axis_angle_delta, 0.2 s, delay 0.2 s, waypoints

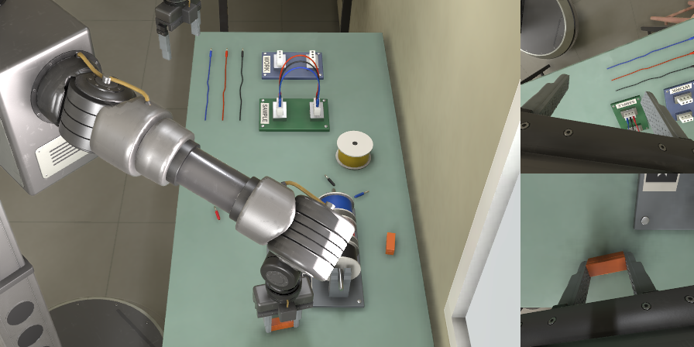R 256 -492 15, 0 0 -100, 86 -51 0, 47. L 522 122 242, 0 0 -100, 98 21 0, 100. Base. Camera -338 -1051 1358, 47 49 -74, 72 -69 0

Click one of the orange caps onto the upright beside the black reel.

right position: 0.5 -0.1 4.2; rotation: -0.23 0.00 0.97 0.4; gripper: 3.8
left position: 0.0 0.0 0.0; rotation: 0.51 -0.23 -0.83 0.6
base: -0.1 0.0 0.0
